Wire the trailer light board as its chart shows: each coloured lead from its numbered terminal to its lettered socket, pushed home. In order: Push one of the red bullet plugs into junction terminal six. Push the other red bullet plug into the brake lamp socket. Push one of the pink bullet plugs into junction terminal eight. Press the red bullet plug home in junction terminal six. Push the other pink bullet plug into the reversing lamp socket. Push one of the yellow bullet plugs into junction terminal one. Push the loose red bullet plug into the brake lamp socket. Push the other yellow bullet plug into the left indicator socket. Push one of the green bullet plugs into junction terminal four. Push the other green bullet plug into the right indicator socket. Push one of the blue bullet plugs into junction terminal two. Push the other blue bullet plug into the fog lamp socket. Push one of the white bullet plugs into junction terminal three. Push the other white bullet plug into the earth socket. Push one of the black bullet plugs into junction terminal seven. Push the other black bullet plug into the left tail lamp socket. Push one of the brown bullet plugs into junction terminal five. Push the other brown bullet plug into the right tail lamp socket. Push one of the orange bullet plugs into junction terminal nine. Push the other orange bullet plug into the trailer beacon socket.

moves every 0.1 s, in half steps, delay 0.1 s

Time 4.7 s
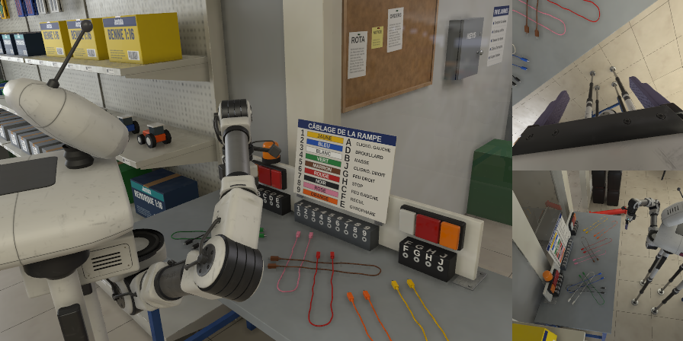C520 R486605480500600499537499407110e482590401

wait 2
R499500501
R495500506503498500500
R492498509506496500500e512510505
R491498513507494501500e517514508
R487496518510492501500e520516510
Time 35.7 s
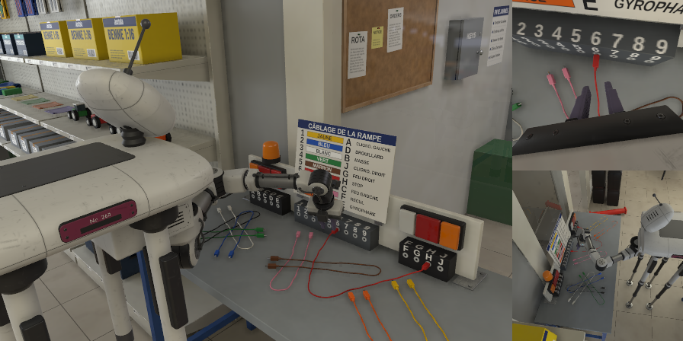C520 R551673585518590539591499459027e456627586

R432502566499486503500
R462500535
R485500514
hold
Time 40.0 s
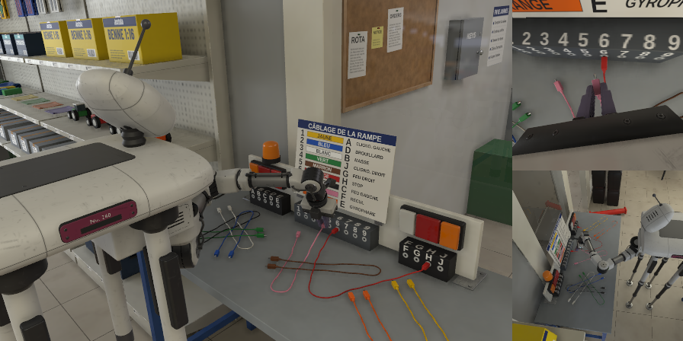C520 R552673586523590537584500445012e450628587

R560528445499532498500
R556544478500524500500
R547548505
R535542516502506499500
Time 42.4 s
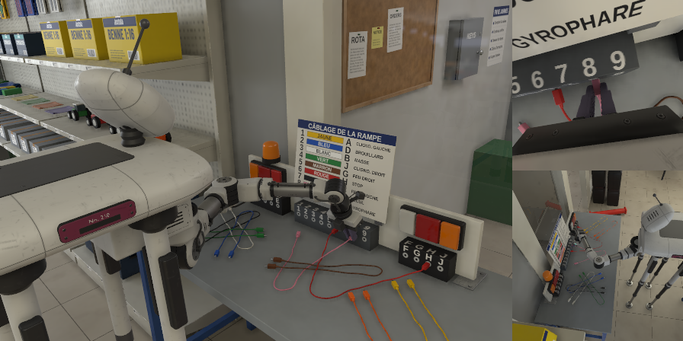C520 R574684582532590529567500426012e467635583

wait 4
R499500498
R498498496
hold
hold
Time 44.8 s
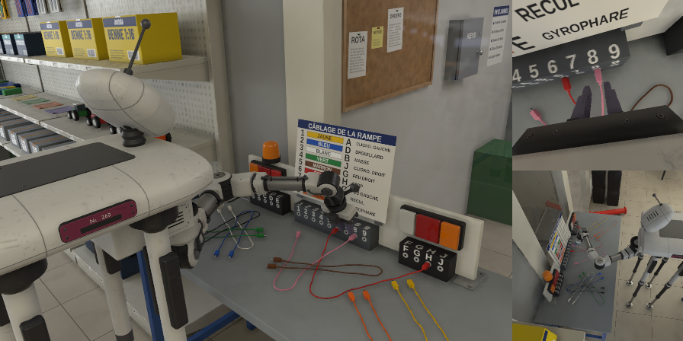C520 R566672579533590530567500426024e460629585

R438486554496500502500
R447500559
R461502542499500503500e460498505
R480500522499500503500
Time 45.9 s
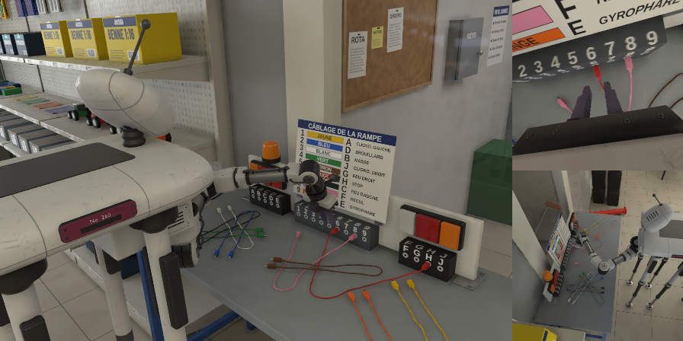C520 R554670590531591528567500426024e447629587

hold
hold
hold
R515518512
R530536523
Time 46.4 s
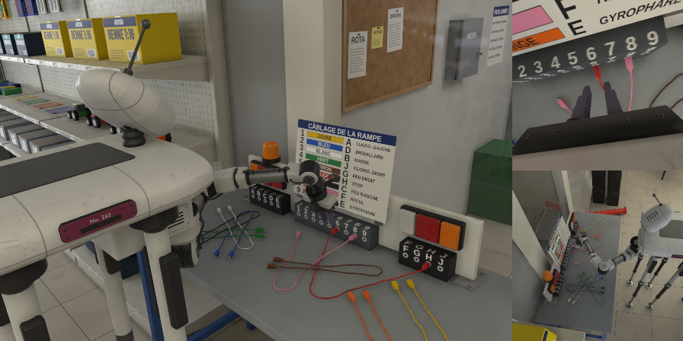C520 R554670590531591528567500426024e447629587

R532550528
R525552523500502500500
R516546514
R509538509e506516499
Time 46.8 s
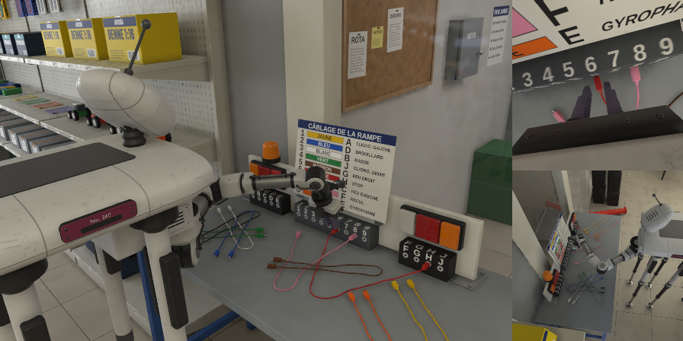C520 R560679595531591528567500426024e452634587

R505522504e500502500
Re500498500
R500500500
R500498500500500500476
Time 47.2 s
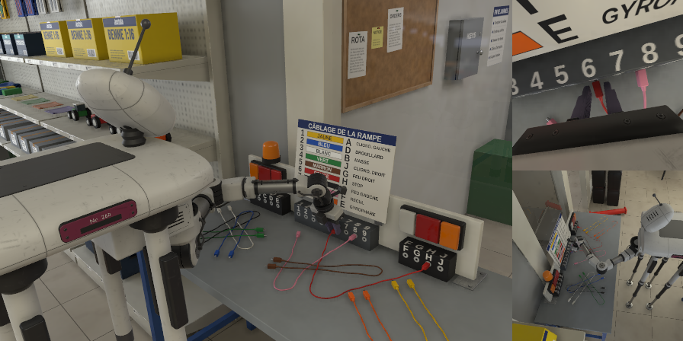C520 R561684596531591528567500426024e453636587

hold
hold
hold
hold
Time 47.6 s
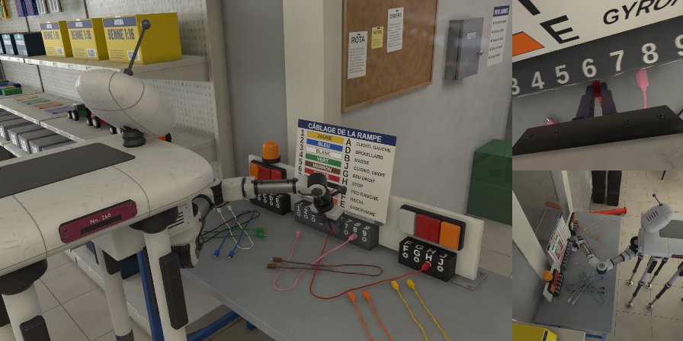C520 R561684596531591528567500426012e452636587

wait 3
R503500501
R506500504
R507500505
R511502508
hold
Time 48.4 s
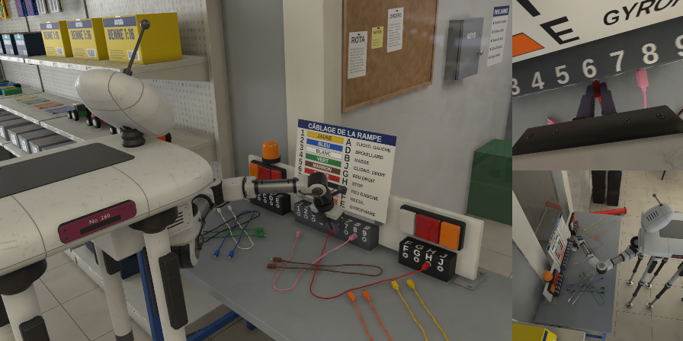C520 R561684596530591528567500426012e453636587

hold
hold
R503500501
R502500499
hold
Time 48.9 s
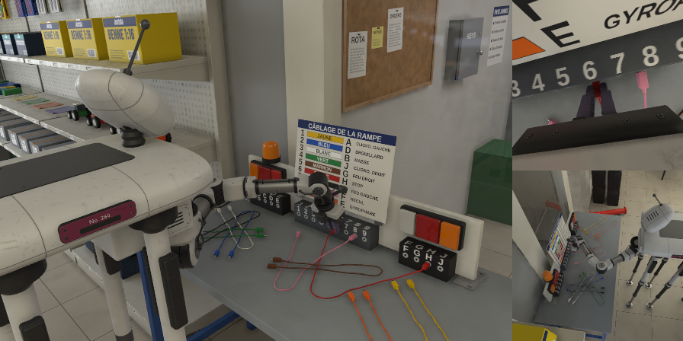C520 R562684597531591528567500426012e453636587

R502500499
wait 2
R503500501
R506500504
R510500506
R511500508
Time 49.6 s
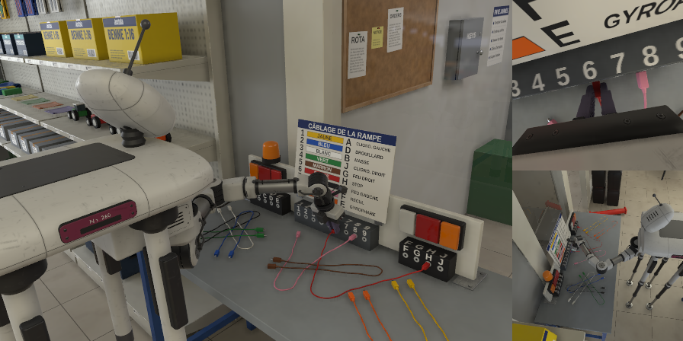C520 R562684597531591528567500426012e453636586

hold
R511500508503500496500
hold
hold
R506500504
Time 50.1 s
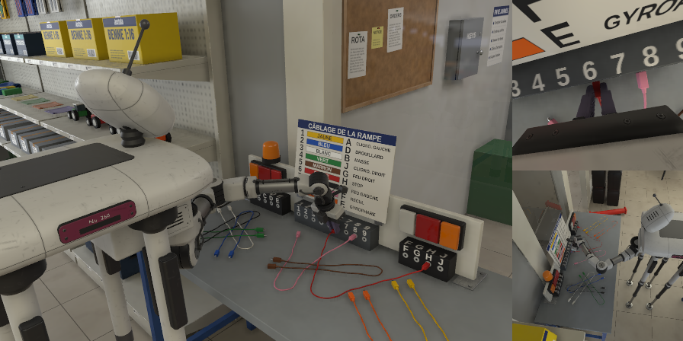C520 R562684597530591527567500426012e454636586

R502500499
R499500498
hold
hold
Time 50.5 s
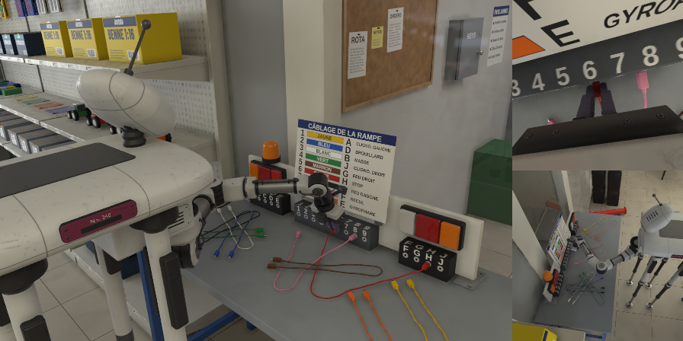C520 R562684597531591528567500426012e453636587

R502500499500500500512
hold
hold
hold
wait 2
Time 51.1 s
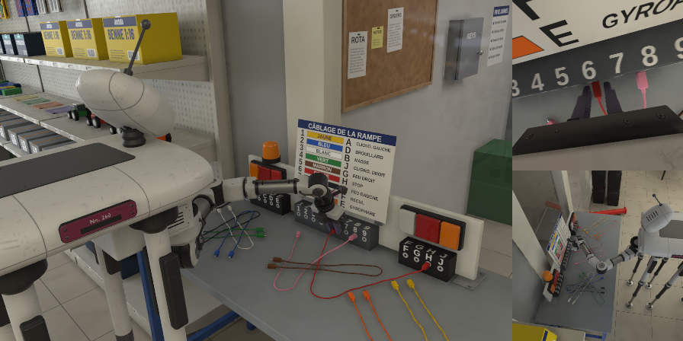C520 R562684596531591529567500426024e453637586

R496494497
R485468488
R469440480500496500500e477466503
R443430484500478500500e462458504
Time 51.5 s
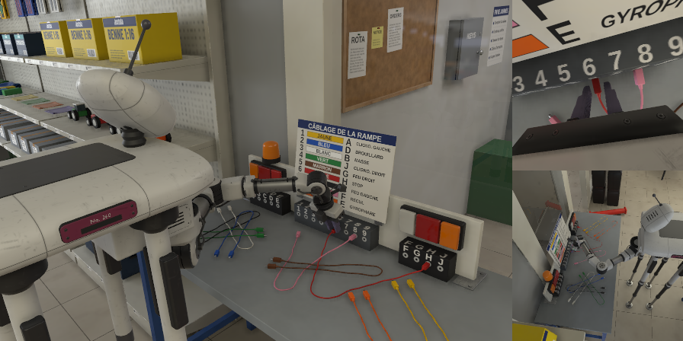C520 R560680595531591529567500426024e452636587

R418442497500456500503e450458503
R399468518500432500500e447472502
R390492536500414500504e455482500
R399504540500416500500e466488499
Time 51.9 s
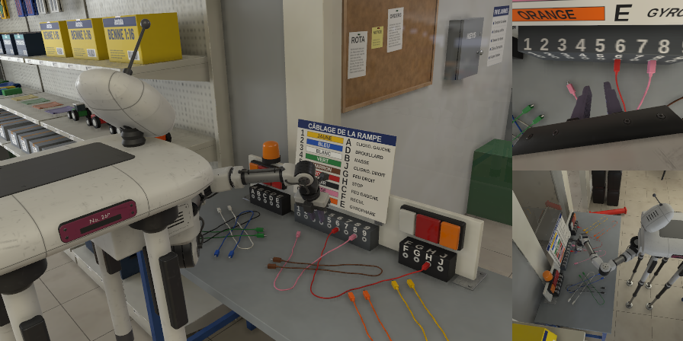C520 R543670595520591538589500453024e443628587

R418506533501432502500
R451504518501460502500
R481502507498482501500
R498500501498496501500
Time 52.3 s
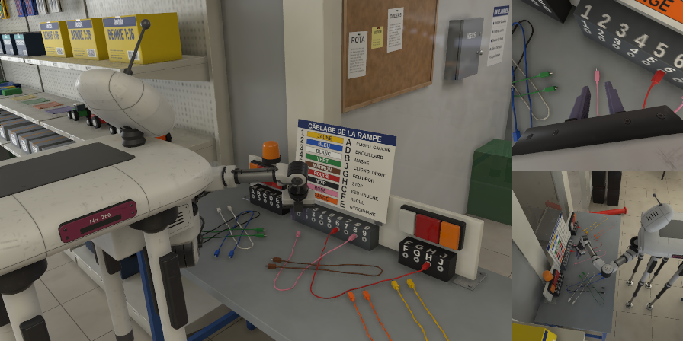C520 R529671601504590543600500492028e437627587

hold
R500500500
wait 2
R500534513500512500500
R501568524500526500500
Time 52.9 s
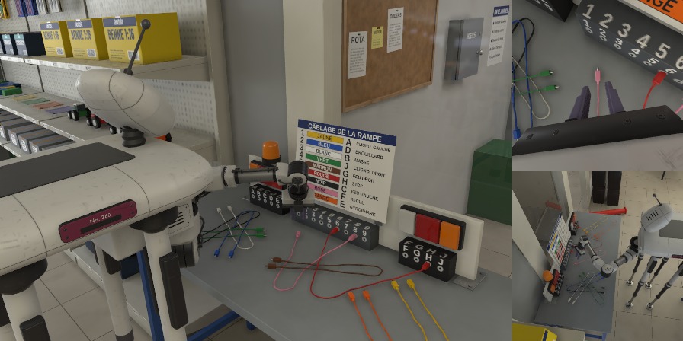C520 R529671601503591542600500493028e437627587

R500586531500532500500e467546501
R501578529500530500500e469536500
R500560518500520500500
R499544507
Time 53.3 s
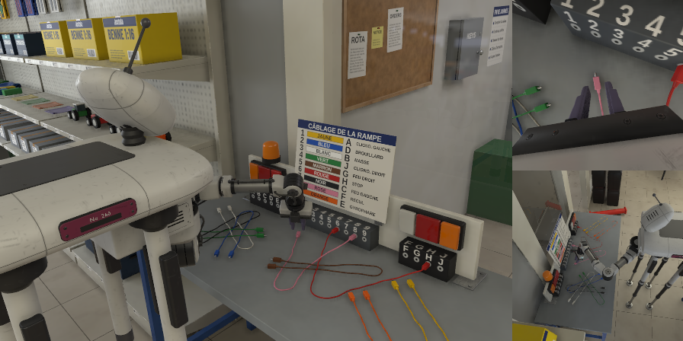C520 R529687607511591540596500472028e432636587

R501526502
R501518502
hold
hold
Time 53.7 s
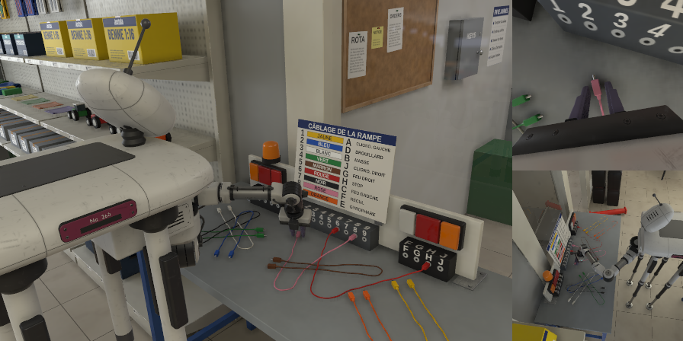C520 R529692608512591540596500470028e431638587

hold
R500504500500500500472
hold
hold
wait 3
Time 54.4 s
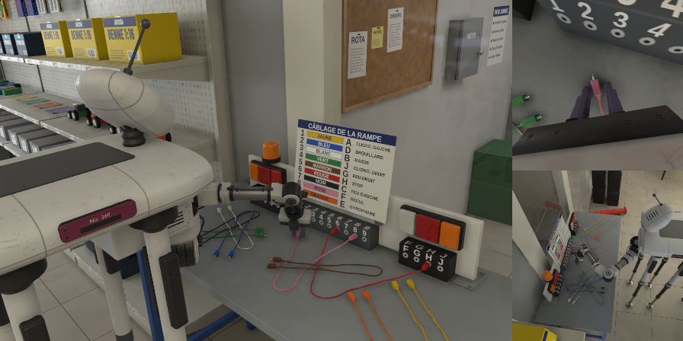C520 R530692607513591540595500470013e431638587

hold
hold
hold
hold
R497470504
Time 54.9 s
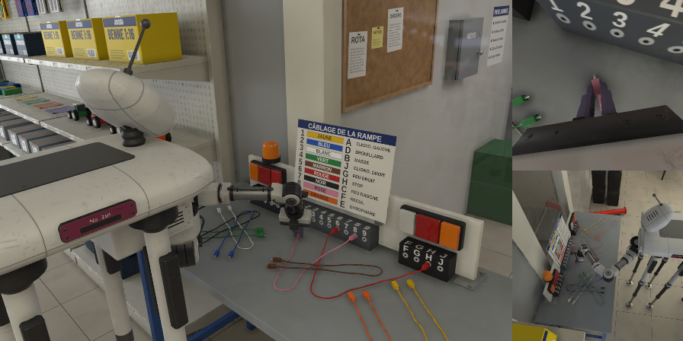C520 R529692608513591540595500470012e431638587

R499436503
R503408496e504450500
R512408487500502500500e511442499
R532428466500506500500
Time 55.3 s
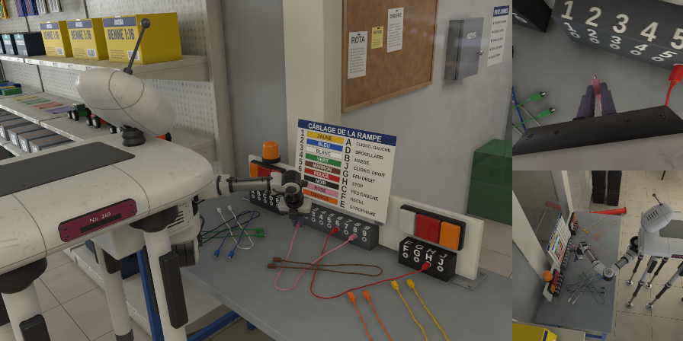C520 R530679607513591540595500470012e431633587

R552456444500512500500
R565480429500516500500
R567494423502516499500e566492498
R567500421502516499500e565492496
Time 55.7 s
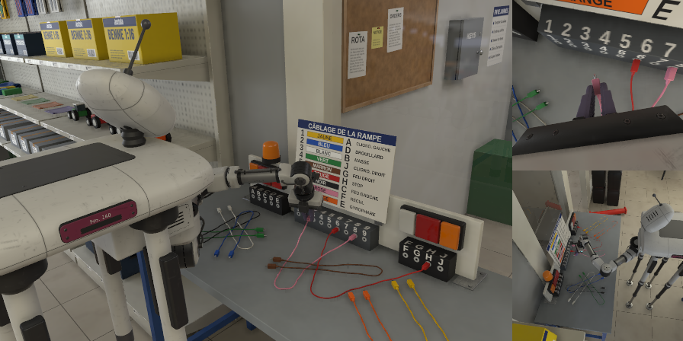C520 R540671596516591539593500462012e440627587

R570500422500516500500e572494492
R570500422500518500500e573500490
R568500423500518500500e570496487
R568500423501516497500e574498482
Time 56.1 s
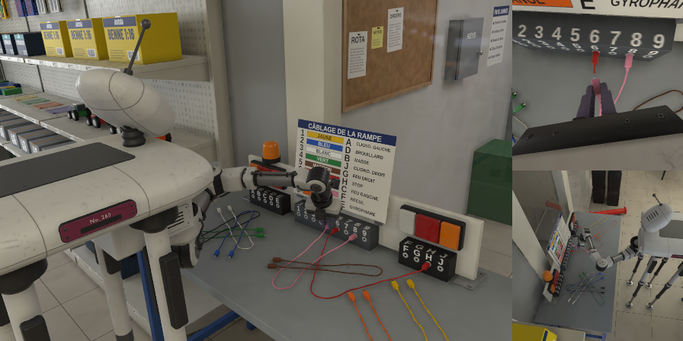C520 R554671580520590538587501451012e454626586

R568500423499516498500e577500479
R570502422500516500500e573496476
R568502423500518500500
R568500423502518499500
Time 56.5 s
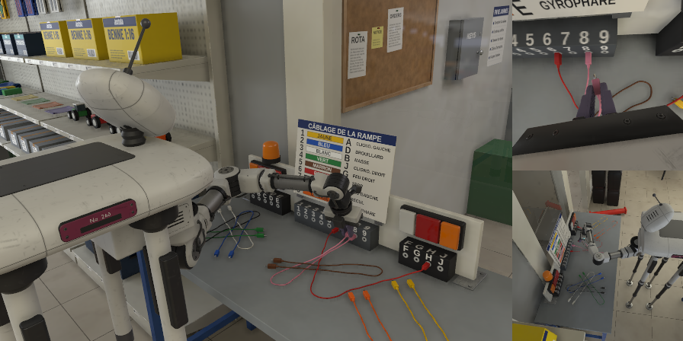C520 R568671564525590535581500442012e470625582

R568498423501518497500
R570500422499516498500e572498461
R569502424500516500500e570498457
R572510430502516499500e569500454
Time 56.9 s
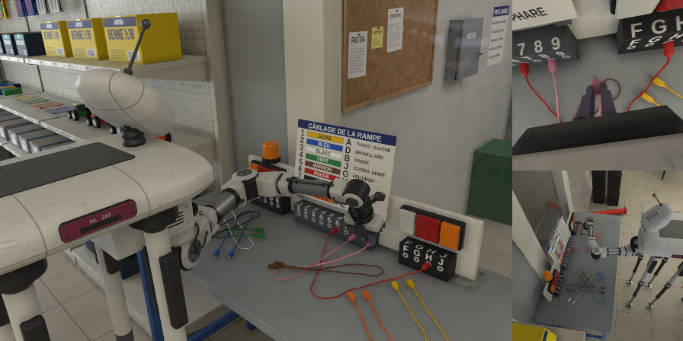C520 R583671548529590532574500433012e485626575

R571522441501514497500e562510455
R564536472499510498500
R553548498500506500500
R539552516500504500500
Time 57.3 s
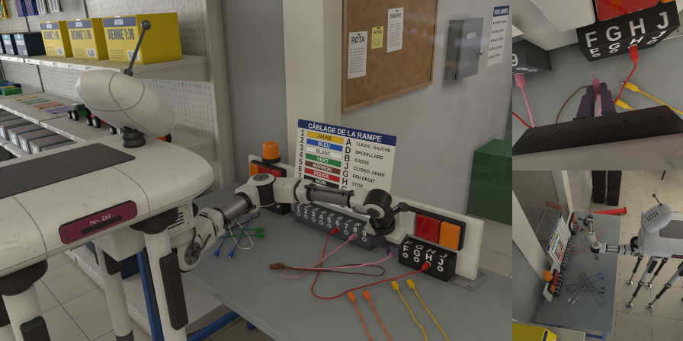C520 R596677539532590530568500426012e498628566

R528546519
R514528515
hold
hold
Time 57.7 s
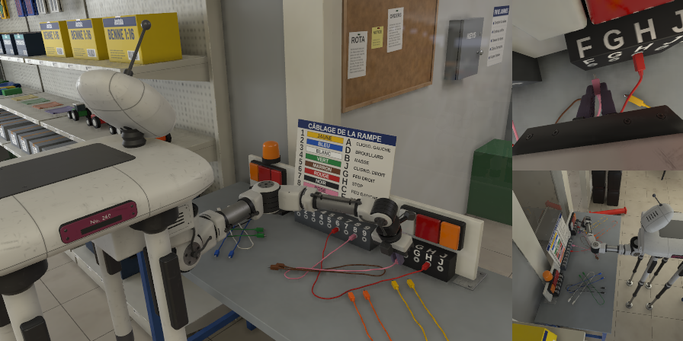C520 R601684542532590529567500426012e500633564

hold
hold
R506498504
R512498510
R514498511
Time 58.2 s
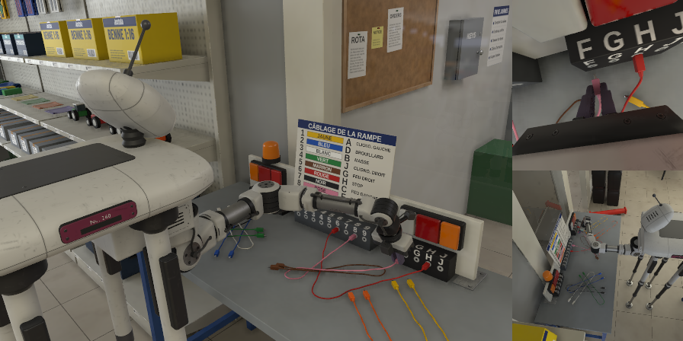C520 R602684542532590529567500426012e501633564

R512500510
R512500510
R512500510e504494495
R512500510
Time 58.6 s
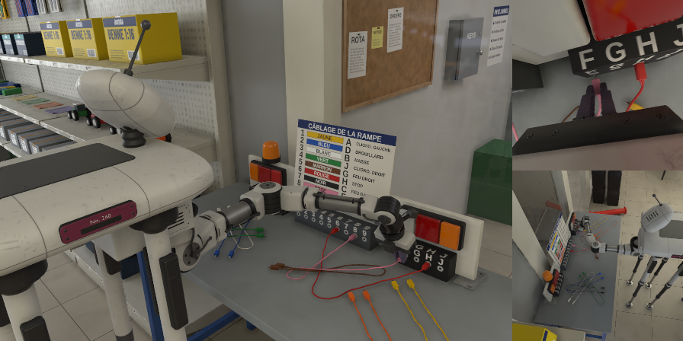C520 R604684545532590529567500426012e502633563

R513500512
R515500512501500497500
R516500514
R515500512
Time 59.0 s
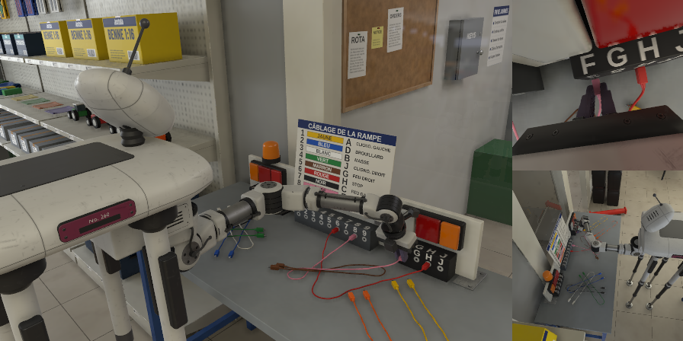C520 R606684546531590529567500426012e503633562

hold
hold
R505500504
R500500500
R499500498
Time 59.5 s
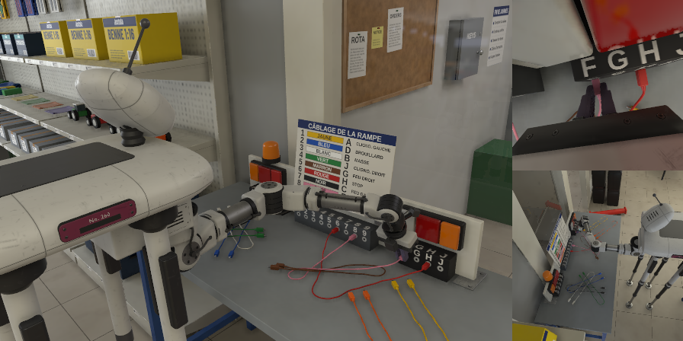C520 R606684546532590529567500426012e503633562

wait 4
R499498498
hold
hold
R498498496500500500512
hold
hold
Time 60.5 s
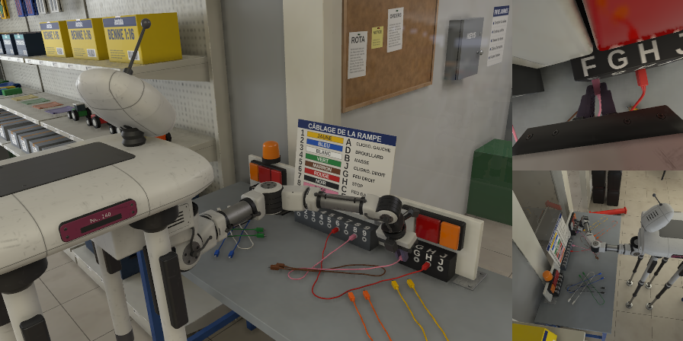C520 R606684546533590530567500426012e502633562

hold
hold
hold
R494486496
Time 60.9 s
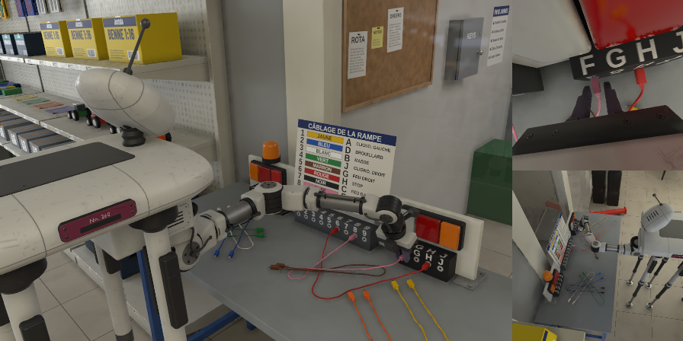C520 R606684545533590530567500426024e502633562

R482458487
R471432470500496500500e493458504
R465422457500486500500
R466436443500466500503
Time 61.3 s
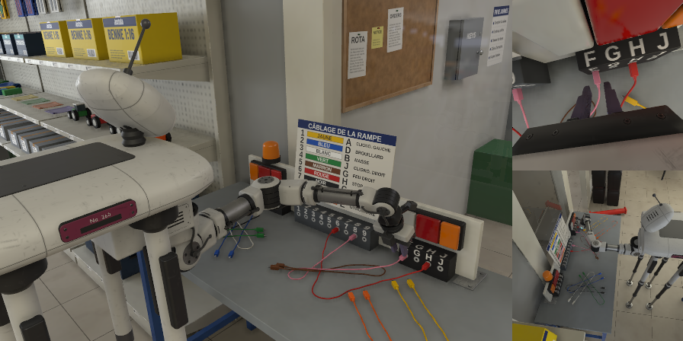C520 R602674542532590530569500427024e501629563

R473466429498440501500
R478492417498420501500e567488423
R481504411499412503500e567474407
R482504420501416502500e556454407
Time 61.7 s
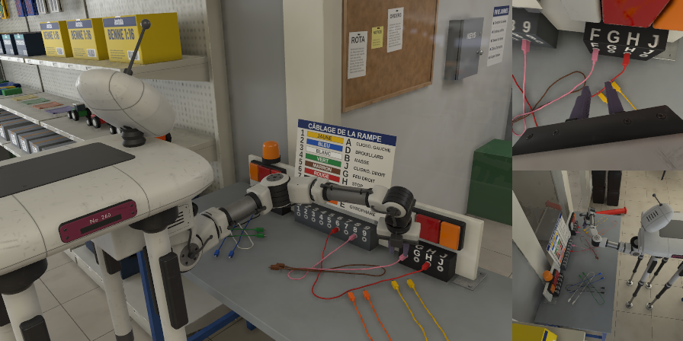C520 R596668527516590540593499463027e509624555

R484502434500430500500e543456417
R489500456499452498500e526476446
R496500479500476500500
hold
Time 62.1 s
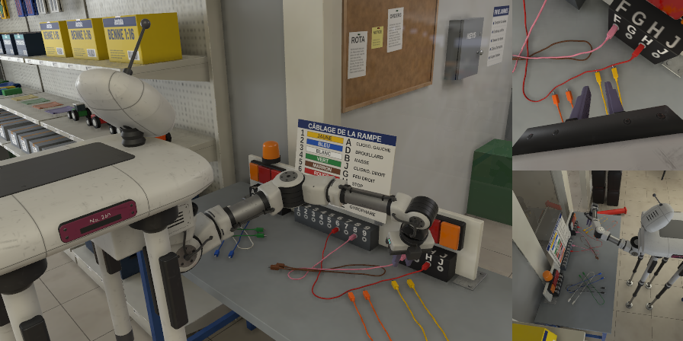C520 R593669514498591542600500506027e518616539

hold
hold
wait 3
R501502502
hold
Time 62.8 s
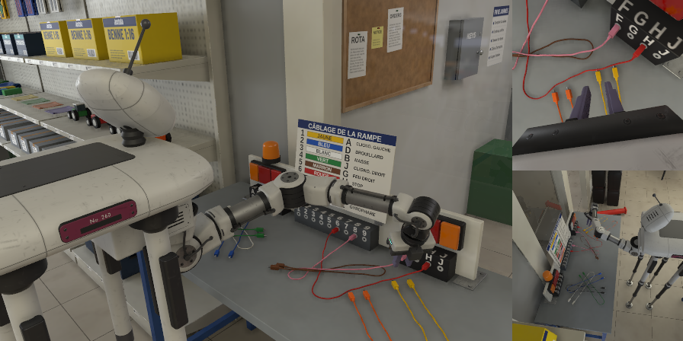C520 R593669514497591542600500507027e518616537

hold
hold
R499524507
R498548514
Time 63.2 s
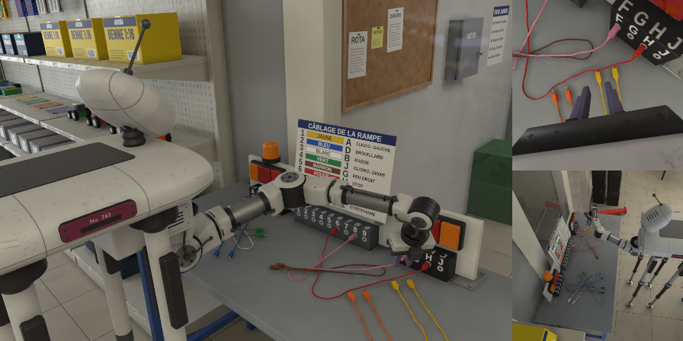C520 R594669515497591542600500507027e518617538

R497566520500502500500
R497568521
R497564520e497528515
R499558516e497524511
